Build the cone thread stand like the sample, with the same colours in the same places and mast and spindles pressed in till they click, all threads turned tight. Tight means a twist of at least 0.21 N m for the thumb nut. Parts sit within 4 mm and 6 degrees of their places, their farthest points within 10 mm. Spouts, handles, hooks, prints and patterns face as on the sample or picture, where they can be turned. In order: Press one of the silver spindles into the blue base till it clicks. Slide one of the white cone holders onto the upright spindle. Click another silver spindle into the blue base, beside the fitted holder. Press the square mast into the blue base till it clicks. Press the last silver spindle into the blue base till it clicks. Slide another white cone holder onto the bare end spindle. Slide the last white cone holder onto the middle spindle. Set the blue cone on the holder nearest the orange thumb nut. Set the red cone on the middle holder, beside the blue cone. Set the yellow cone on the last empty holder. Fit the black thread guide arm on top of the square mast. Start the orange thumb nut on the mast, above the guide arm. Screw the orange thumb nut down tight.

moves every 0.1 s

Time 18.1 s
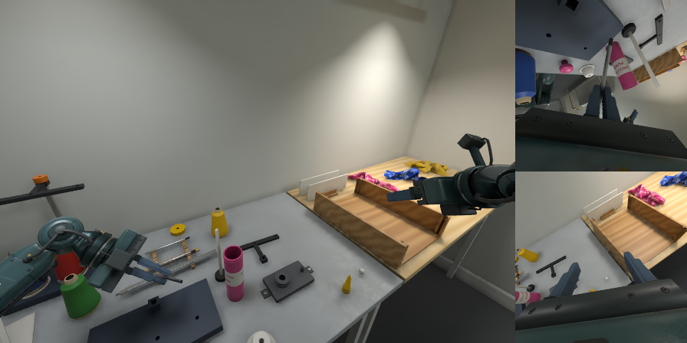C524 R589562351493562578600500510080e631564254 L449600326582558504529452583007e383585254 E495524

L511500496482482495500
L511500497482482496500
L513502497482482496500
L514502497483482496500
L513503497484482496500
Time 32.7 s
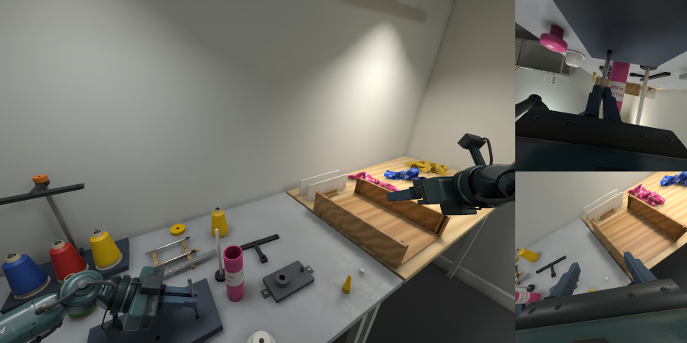C524 R589562351493562578600500510080e631564254 L464615324585546523474499597008e377579248 E495524

L499501500498500507500
L499500500498500506500
L499500500499500505500
hold
L500500500500500501500
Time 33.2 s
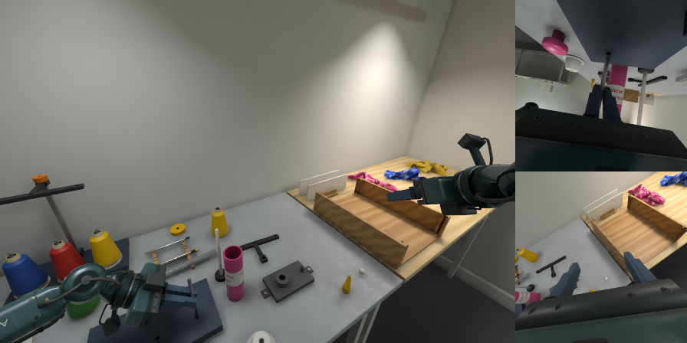C524 R589562351493562578600500510080e631564254 L463615324581554522474499597008e377576251 E495524

hold
hold
L500500500500500500490
hold
hold
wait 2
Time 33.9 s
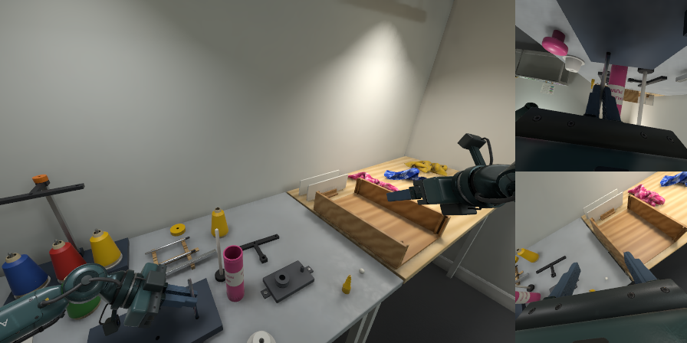C524 R589562351493562578600500510080e631564254 L463615324581554522474499597007e377576251 E495524

L500502500
L500504500
L500507500
L500509500
L500512500
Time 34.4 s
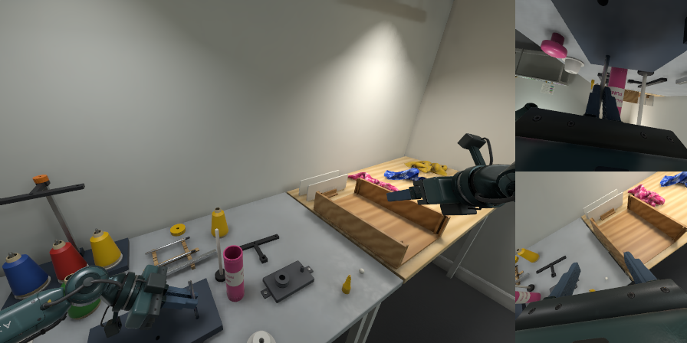C524 R589562351493562578600500510080e631564255 L463617325581554522474499597007e377577251 E495524

L500515500
L500518500
L499519500
L499519500
hold
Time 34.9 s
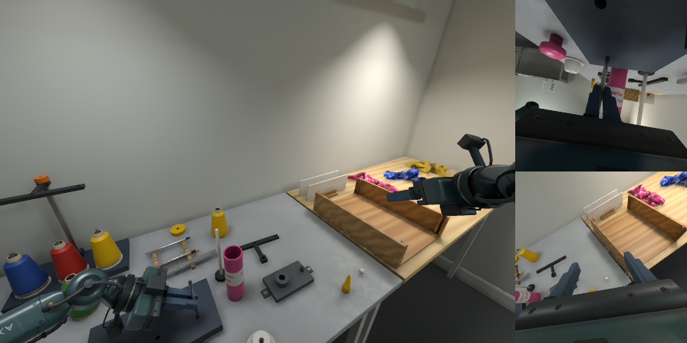C524 R589562352492562578600500510080e631564255 L463618325583551523475498597007e378578251 E495524

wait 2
L499513500
L499510500
L499505500
L499500500
L499498500
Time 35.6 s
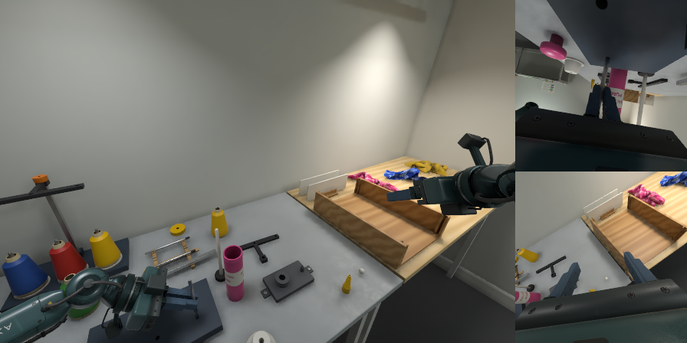C524 R589562351493562578600500510080e631564254 L464618324582553522474499597007e377577250 E495524

L499496500
hold
hold
L499498500
L499499500500500500525
hold
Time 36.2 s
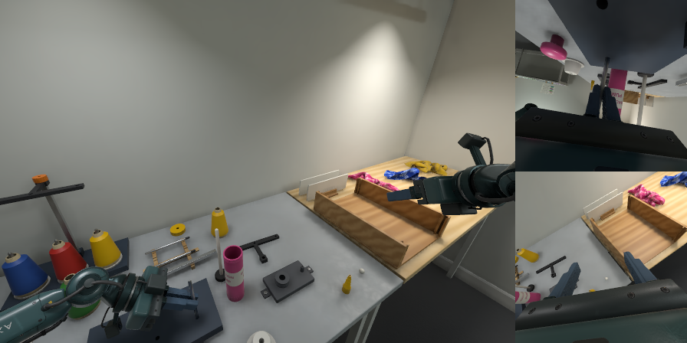C524 R589562351493562578600500510080e631564254 L463618324581554522474499597009e377577251 E495524

hold
hold
hold
hold
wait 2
L498499499
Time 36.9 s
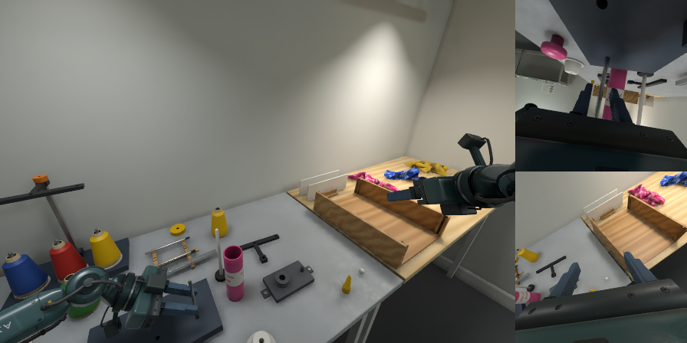C524 R589562351493562578600500510080e631564254 L463617324581554522474499597032e377577251 E495524

L495497498
L488493497
L483488495501500500534
L479485492503502501500
L479483490506504503500
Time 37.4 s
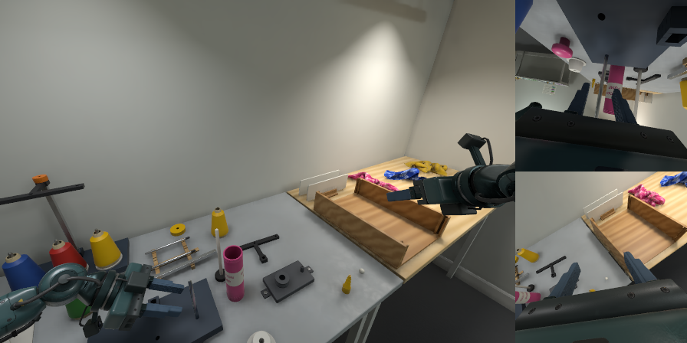C524 R589562351493562578600500510080e631564254 L455612321581554522476496597046e374572246 E495524

L484483488510507505500
L491486486514510506500
L497490486517513507500
L501492487519514508500
L503494488520514508500
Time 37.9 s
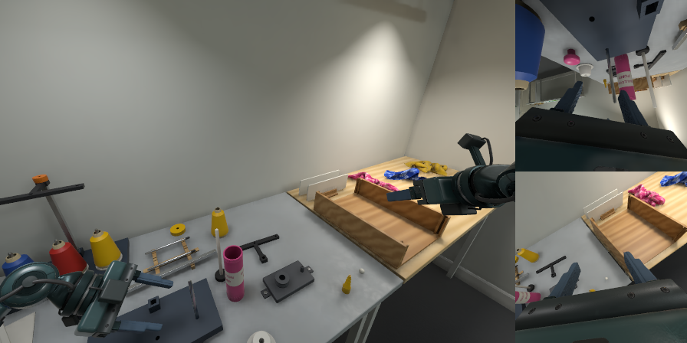C524 R589562351493562578600500510080e631564254 L452605314578558522500465594066e370565239 E495524

L504495489520515509500
L505497490519515509500
L506498492519515509500
L508499493519515509500
L509500494519514509500
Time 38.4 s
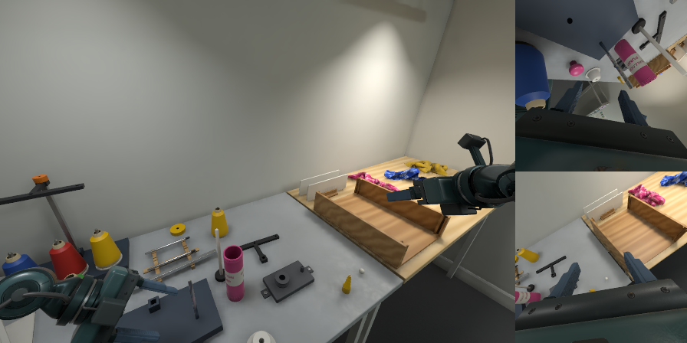C524 R589562351493562578600500510080e631564254 L455604310574564523532437571066e369564238 E495524

L510502494519514509500
L510504495519515509500
L511505497519516509500
L512505498518516509500
L513506499519516510500
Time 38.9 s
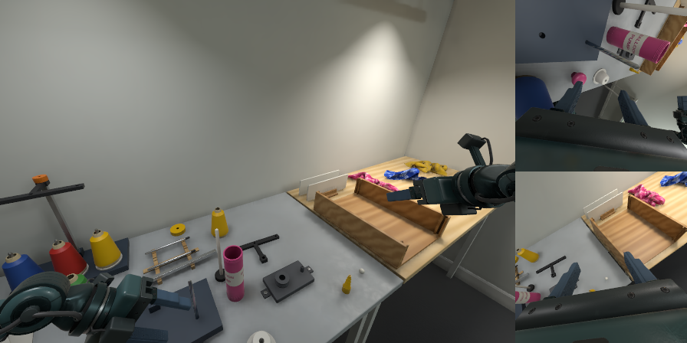C524 R589562351493562578600500510080e631564254 L461606308569568526560427532066e370566240 E495524

L513506499519516510500e504506510
L514507500518516509500e505507512
L515508500517515509500
L516508500517515509500
L517508500518516509500
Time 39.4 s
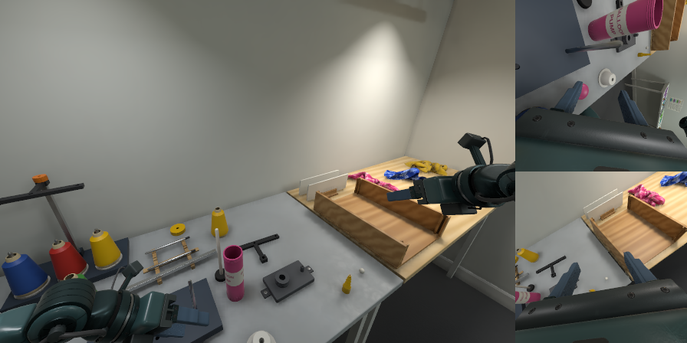C524 R589562351493562578600500509080e631564254 L470610308564571529576436487066e374571246 E495524

L517508500518517509500
L517508500518517509500
L517508500518517509500
L518508499517516508500
L519507498517517508500
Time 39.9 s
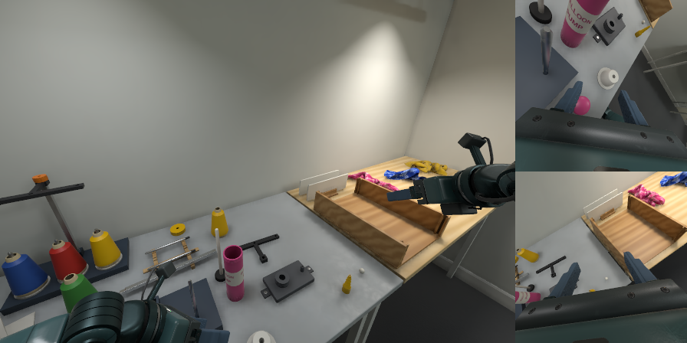C524 R589562351493562578600500510080e631564254 L479615308562571533574460446066e379578253 E495524

L520507497518518508500
L520505497518518508500
L519504496517517508500e510505513
L516503495516516507500
L513503495513513505500
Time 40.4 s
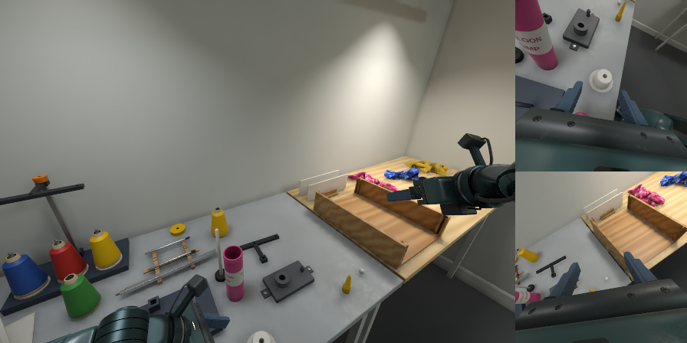C524 R589562351493562578600500510080e631564254 L489617306563570535555492417066e384582260 E495524

L509502496509509504500
L507501497505506502500
L503500499502503501500
hold
L500500500500500500500
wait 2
L503503501
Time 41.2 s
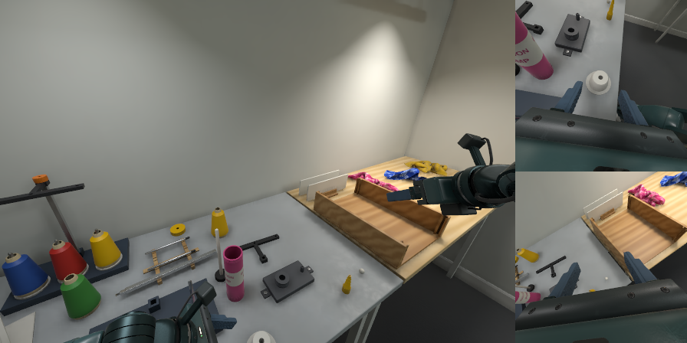C524 R589562351493562578600500510080e631564254 L492618305563569535548500412066e386583261 E495524

L507507503
L512512507
L516517510
L518520511
L518519510500501500500
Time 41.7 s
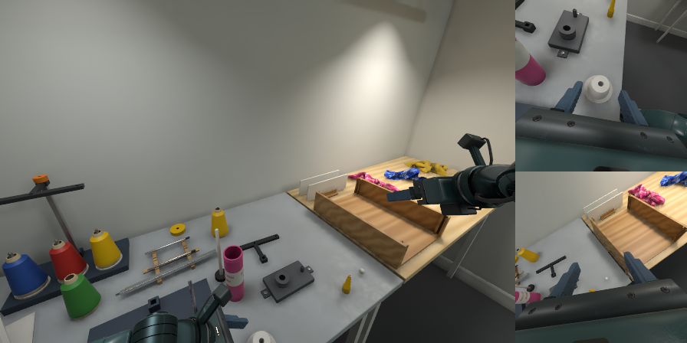C524 R589562351493562578600500510080e631564254 L498625309563569535548500413066e393589265 E495524

L516516509
L513514507
L508509504
L504504502
L501502501e501498503
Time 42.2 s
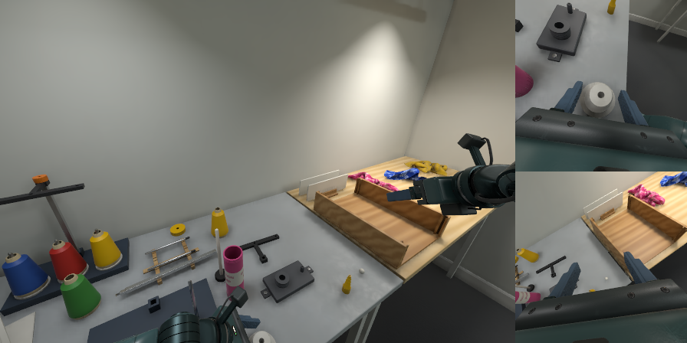C524 R589562351493562578600500510080e631564254 L504631312563569534548499412066e399593267 E495524

hold
L500500501
L500500500500500500460
L500500500500500500460
L500500500500500500460
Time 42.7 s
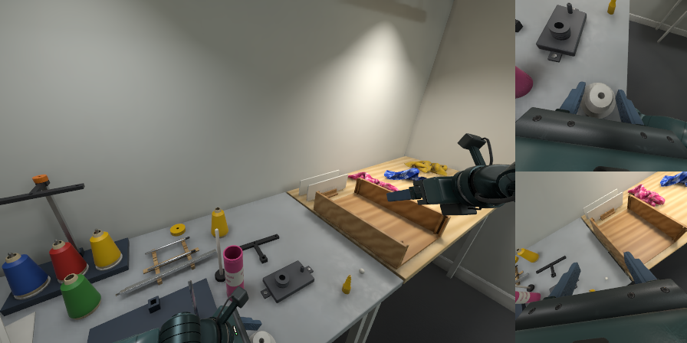C524 R589562351493562578600500510080e631564254 L505631312563569534548500412052e399592268 E495524

L500500500500500500460
L500500500500500500490
L500500500500500500490
L500500500500500500490
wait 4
L500496500
L500491499
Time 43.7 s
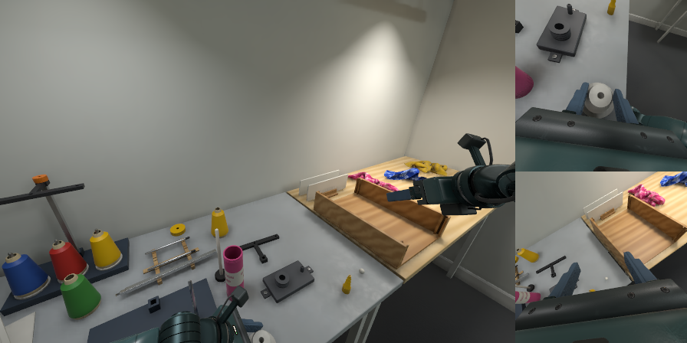C524 R589562351493562578600500510080e631564254 L505630312563569534548500412045e399592268 E495524

L498483499
L495476499
L486470498
L477468495
L467468494
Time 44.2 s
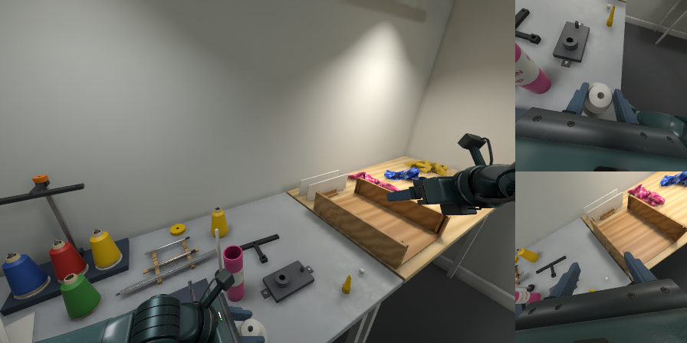C524 R589562351493562578600500510080e631564254 L497616311564569534548500412045e393586268 E495524

L459470492499500499500
L456471493
L455472495499500499500
L453472498
L454472501499499500500
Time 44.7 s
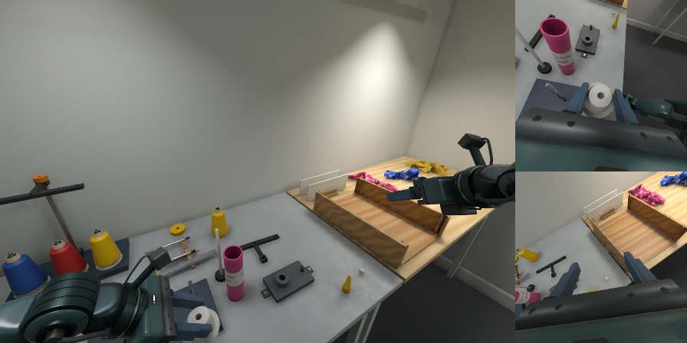C524 R589562351492562578600500510080e631564254 L472600308564569534548498412045e374567252 E495524

L455473507
L456474513
L461477518
L470482520501499501500
L481488516
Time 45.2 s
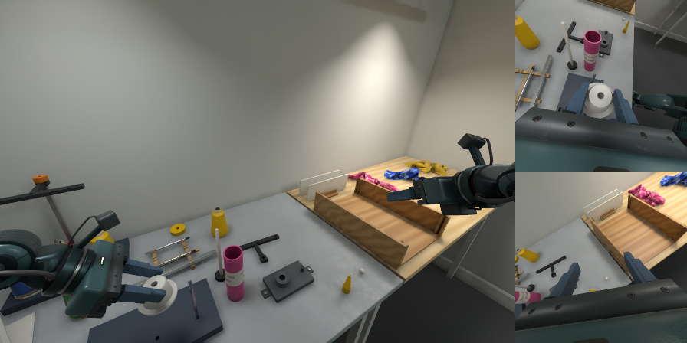C524 R589562351493562578600500510080e631564254 L452588315563569535549499413045e368555240 E495524

L490493511501500501500
L496497505
L498499502
hold
hold
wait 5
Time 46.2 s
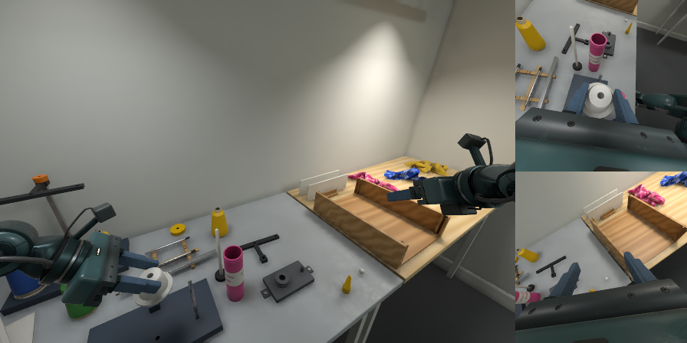C524 R589562351493562578600500510080e631564254 L450586317563570535549500413045e368555240 E495524

L505500502
L511500505e502502511
L519501510
L524501514
L525502514
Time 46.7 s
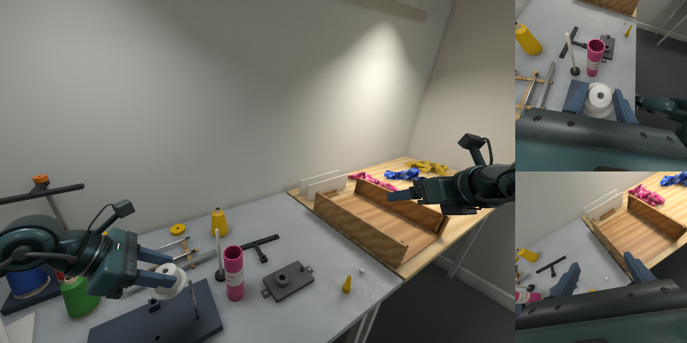C524 R589562351493562578600500509080e631564254 L457587321563570535549500413045e371558249 E495524

L523502513
L516506509501500499500
L508510505
L503511501
L501511500
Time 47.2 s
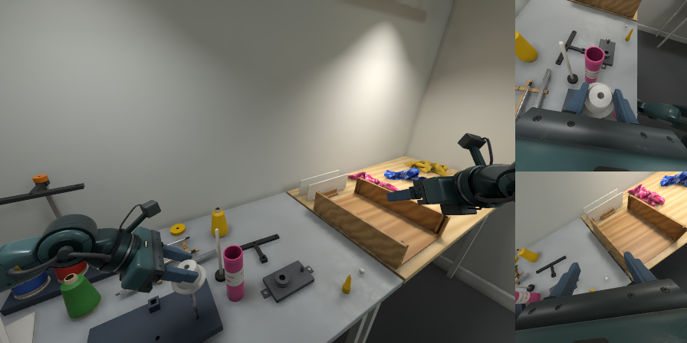C524 R589562351493562578600500510080e631564254 L465591326563569535549500413045e374562256 E495524

L500509500
L499506500
hold
hold
hold
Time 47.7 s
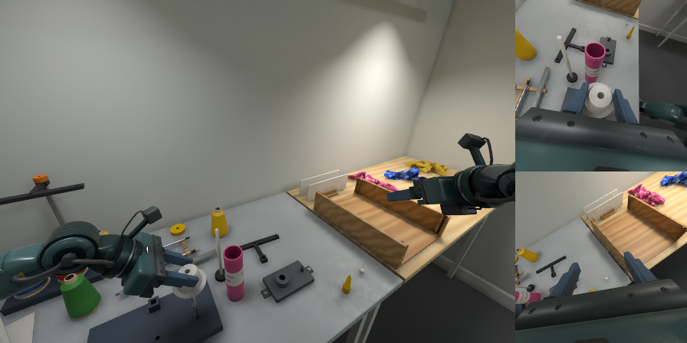C524 R589562351493562578600500510080e631564254 L464593325564569535549500413045e374563256 E495524

L500506500
L500513500
L500523500
L500531500
L500538500
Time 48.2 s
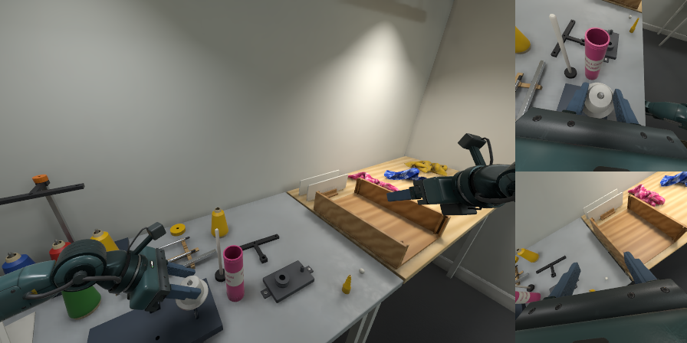C524 R589562351493562578600500510080e631564254 L464605326563569535549500413045e375566255 E495524

L500539500
L500537501
L500533500e503508500
L500527500
L499518500
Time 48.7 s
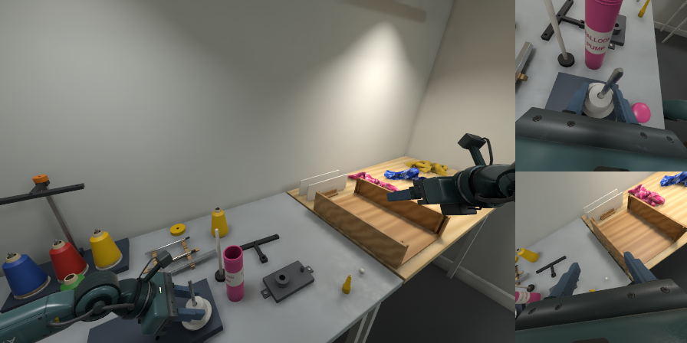C524 R589562351493562578600500510080e631564254 L465623325563569535549500413045e377572254 E495524

L499511500
L499506501
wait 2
L500500500
hold
L500500500500500500515
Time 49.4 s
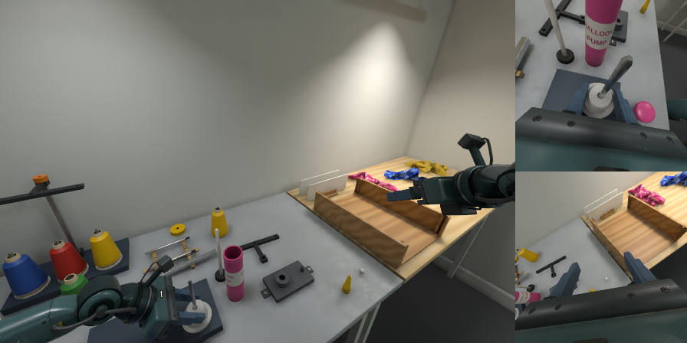C524 R589562351493562578600500510080e631564254 L464625326563569535549500413045e377573254 E495524

hold
hold
hold
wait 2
L498498499
L496496498
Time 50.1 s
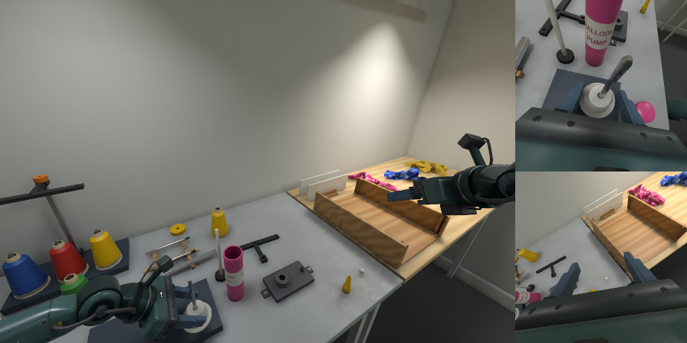C524 R589562351493562578600500510080e631564254 L464625325563569535549500413060e377573254 E495524

L492491496
L487486494
L480482494500499501500
L475482497499499501460
L471487507499499502500
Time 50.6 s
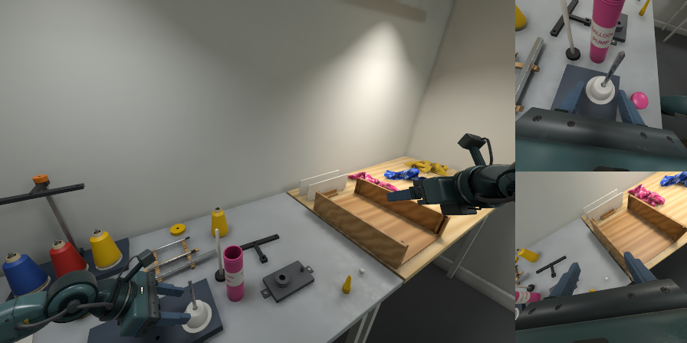C524 R589562351493562578600500510080e631564254 L456617323562570535550500413055e372567248 E495524

L468494518498499503500
L467501527497499505500
L466505534497499505500
L465507537497498505500
L464507539497498506500
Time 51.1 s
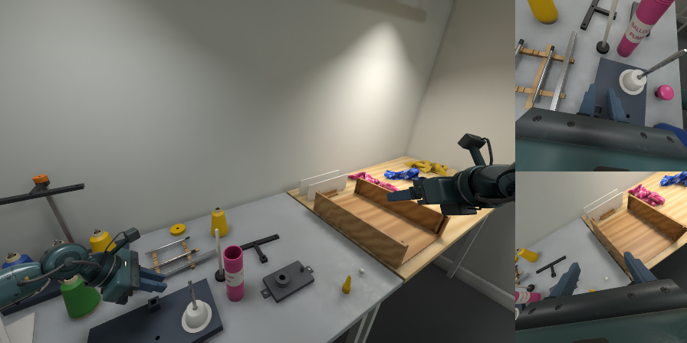C524 R589562351493562578600500510080e631564254 L439617335557575533551499414020e374566252 E495524

L463507540497498507500
L465507538497498506500
L468506534498497506500
L473506528498498505500
L481504520499499504500
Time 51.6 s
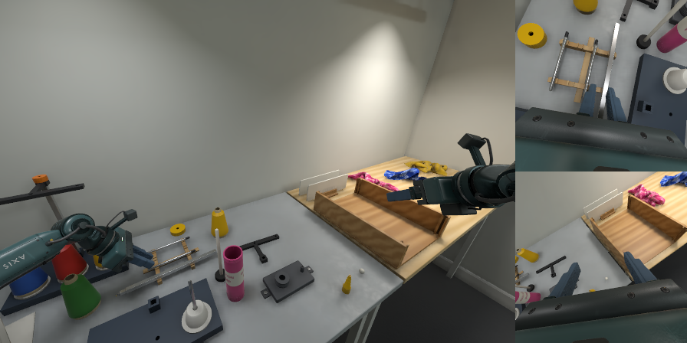C524 R589562351493562578600500510080e631564254 L419621356547583530554500416020e381568266 E495524

L488502513499499502500
L494501506
hold
hold
L499500500
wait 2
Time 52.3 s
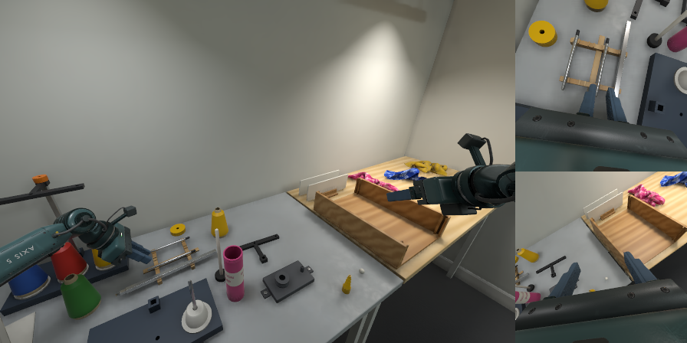C524 R589562351493562578600500510080e631564254 L416622359546584530555500416020e383568269 E495524

hold
L502503502
L504507504
L508514507
L511518509501501501500
L512520510
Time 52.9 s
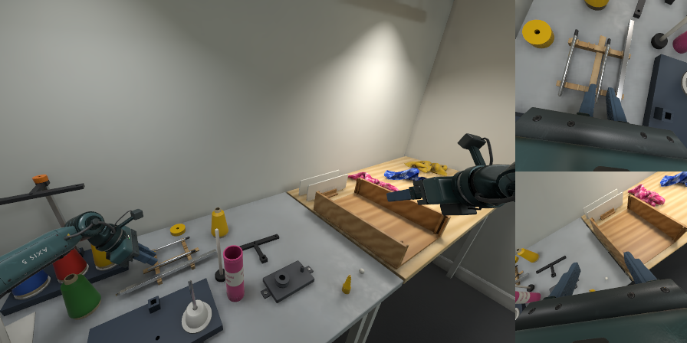C524 R589562351493562578600500510080e631564254 L419627362546584530554500416020e386570272 E495524

L511519509
L510518507
L508514506
L505509504
L503505502
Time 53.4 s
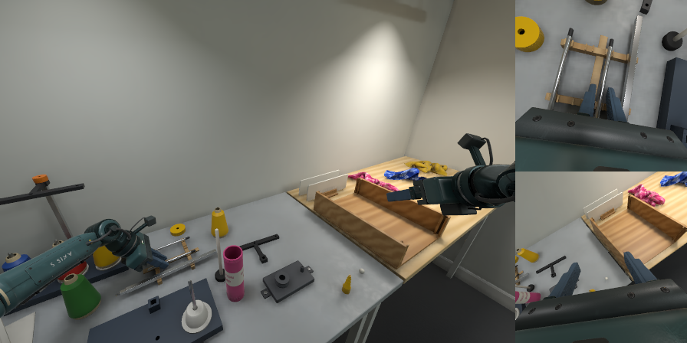C524 R589562351493562578600500510080e631564254 L424636366546584530554501416020e392574276 E495524

hold
hold
L500500500500500500480
hold
hold
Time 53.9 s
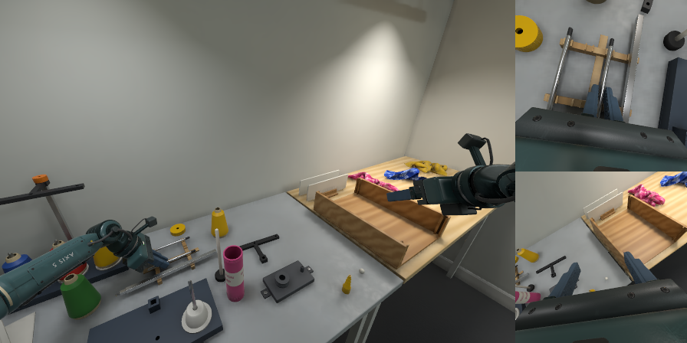C524 R589562351493562578600500510080e631564254 L424636366545584530554501416008e392574276 E495524

hold
hold
hold
L500496500
L500491500
L500484498499499499500
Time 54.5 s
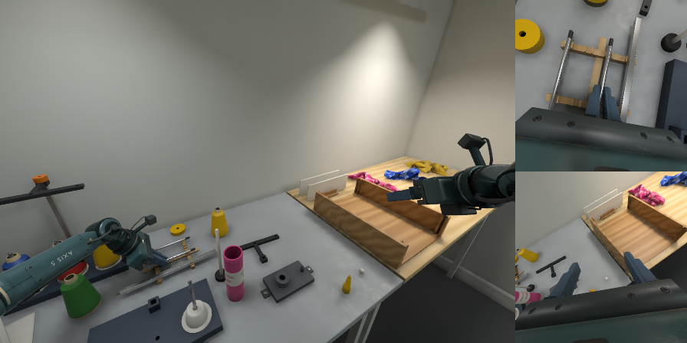C524 R589562351493562578600500510080e631564254 L424634366545584530554500416007e392573276 E495524

L501478496498498499500
L502476491495495498500
L504477485491491496500
L504481479488488494500
L505485475485485493500e486489488
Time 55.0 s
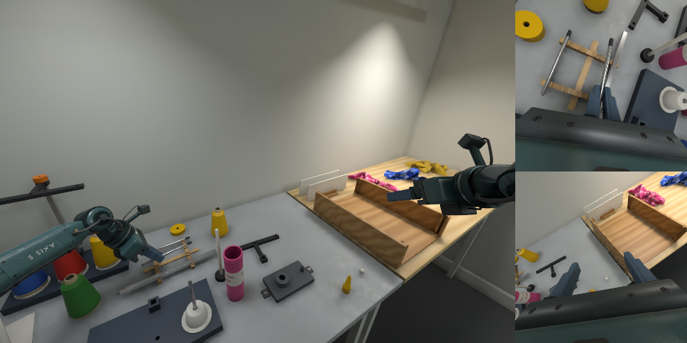C524 R589562351493562578600500510080e631564254 L426623360547585525564487425007e386568272 E495524

L507487473484483492500
L507486473483482492500
L507487474482482492500
L508486475481482492500
L508486475481481492500
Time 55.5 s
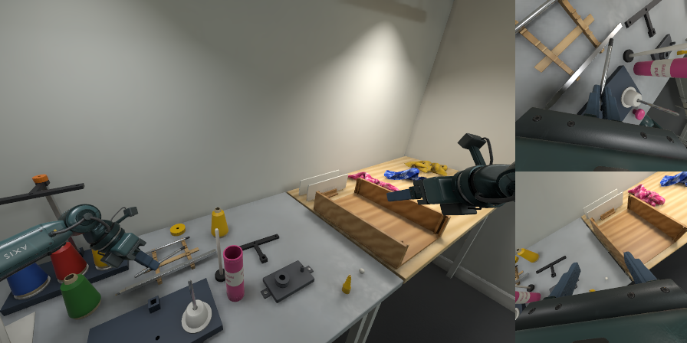C524 R589562351493562578600500510080e631564254 L430614344553584514581455463007e380564266 E495524

L508486476482481492500
L508486478483482492500
L508486479482482492500
L507487481482482492500
L507488482483482492500
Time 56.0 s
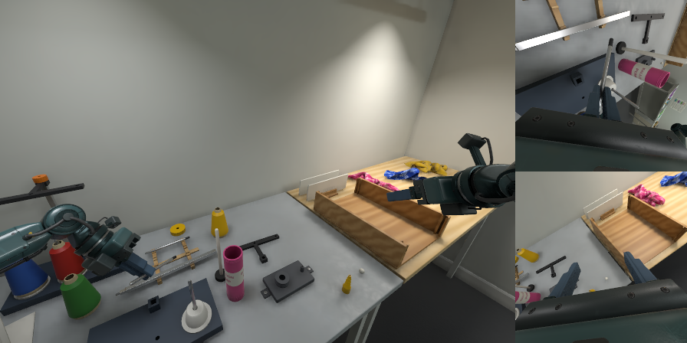C524 R589562351493562578600500510080e631564254 L434607333561579507578438509007e375561259 E495524

L507489483483482493500
L507489483482482493500
L507489484482482492500
L507490485482481492500
L506492486482482493500
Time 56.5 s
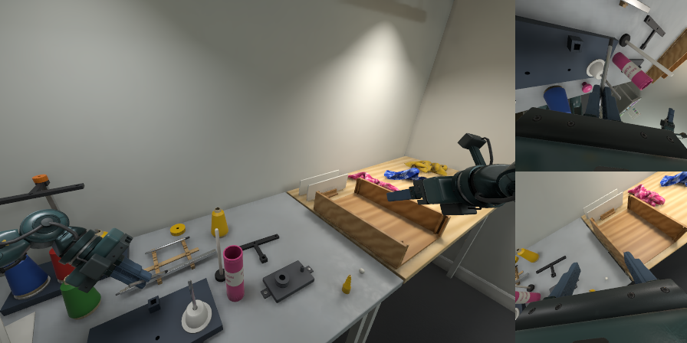C524 R589562351493562578600500510080e631564254 L438601324570571505558439554007e372559253 E495524

L506493486482482493500
L505494487482482493500
L504495489482481493500
L504497490483481493500
L504498491482481493500
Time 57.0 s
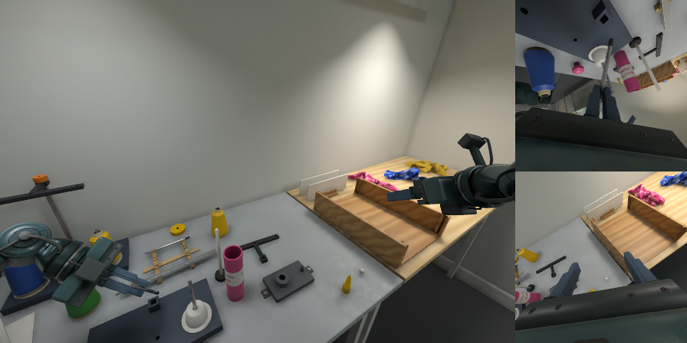C524 R589562351493562578600500510080e631564254 L441598318577563508526457587007e369557245 E495524

L503500492482482492500
L502502492483481492500
L501503493483482493500
L501504494484483494500
L500505495485484494500
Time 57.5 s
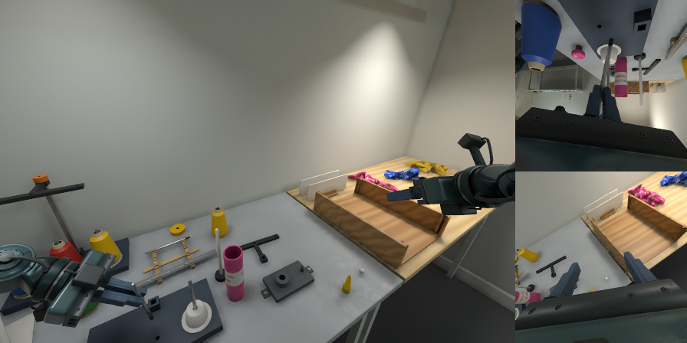C524 R589562351493562578600500510080e631564254 L442600314581557516490486599007e368555238 E495524

L500505495487486495500
L500504497491490497500
L500503498495494498500
L499502499497497499500
hold
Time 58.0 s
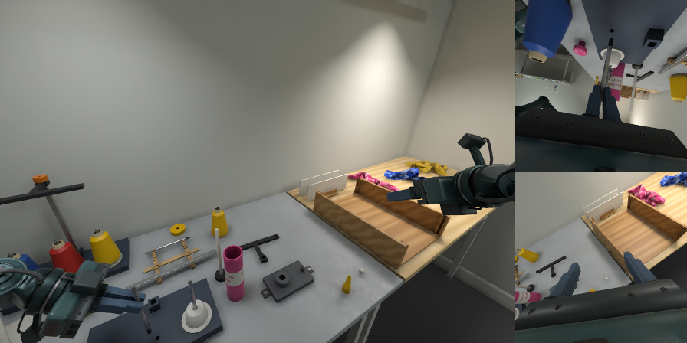C524 R589562351493562578600500510080e631564254 L441601313581555520476500597007e367554235 E495524

L500500501500500500500
hold
hold
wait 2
L499503499
L498507497
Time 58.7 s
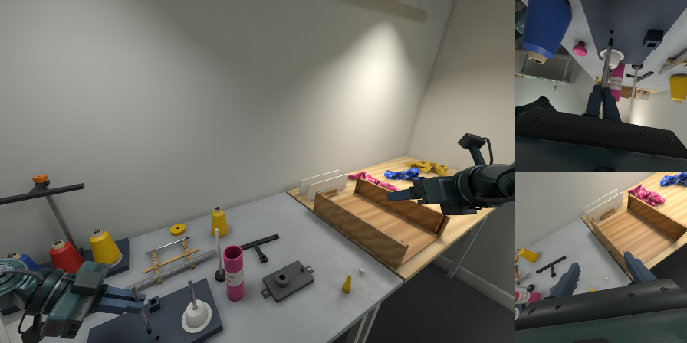C524 R589562351493562578600500510080e631564254 L441602313581555521476499597007e367554235 E495524

L497509497
L498508498
L502508500
L507507502
L508506503
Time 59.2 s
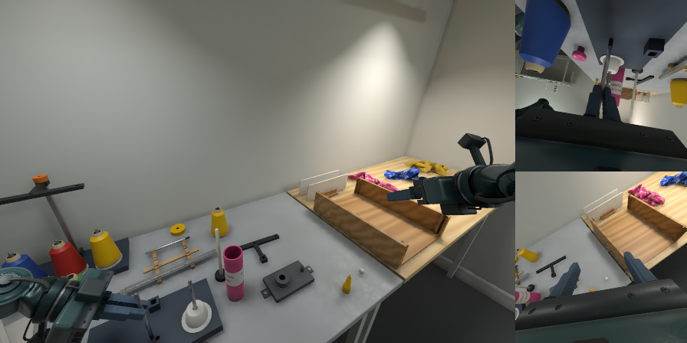C524 R589562351493562578600500510080e631564254 L442607313581555520476500597007e367555236 E495524

L507505502
L506504502
L505503502
L502503501
L500504500501500499500
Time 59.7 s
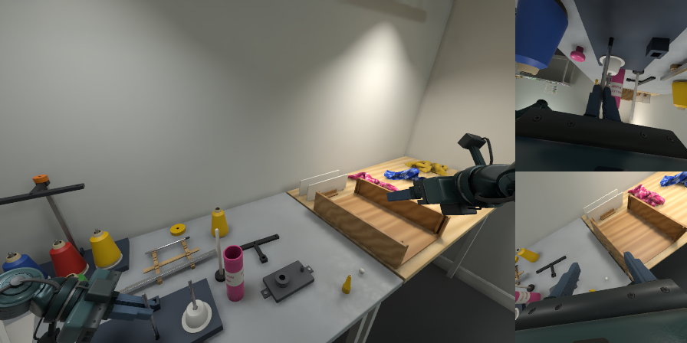C524 R589562351493562578600500510080e631564254 L445608314581555521476500597007e368557238 E495524

L499506500
L498506500
L498503500
hold
L499500500
L499500500500500501500
hold
